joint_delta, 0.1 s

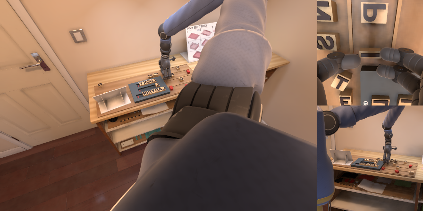R joints -18 110 -22 98 -48 12 -39, 496 -831 31, 0 -1 -100, -78 62 -1, 27, tips 0 -26 158, 15 24 160, -15 22 159. Torso joints 739. Base. Head -59 51. Camera 93 -76 709, 32 -53 -78, -86 -52 0

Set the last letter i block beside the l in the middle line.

R530515479510499513505497t500501500i500497499m500500500 B500500500 E501500
